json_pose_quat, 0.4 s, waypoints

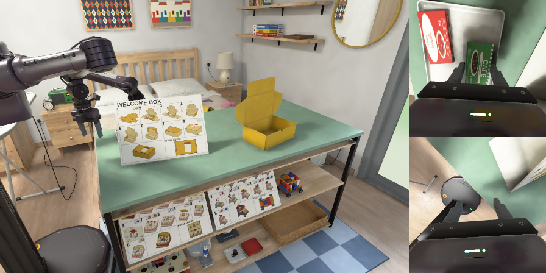R 311 -69 147, 6 4 -100, 58 -82 0, 73. L 637 24 28, 20 -7 -98, -27 -96 1, 59. Base. Camera 71 -1136 613, 58 67 -45, 75 -66 -2
{"right": {"position": [0.311, -0.069, 0.147], "rotation": [0.009, -0.953, -0.302, -0.034], "gripper": 0.073}, "left": {"position": [0.637, 0.024, 0.028], "rotation": [0.019, 0.985, -0.136, 0.106], "gripper": 0.059}, "base": [0.000, 0.000, 0.000]}

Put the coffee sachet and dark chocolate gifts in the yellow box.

{"left": {"position": [0.636, 0.024, 0.037], "gripper": 0.046}}
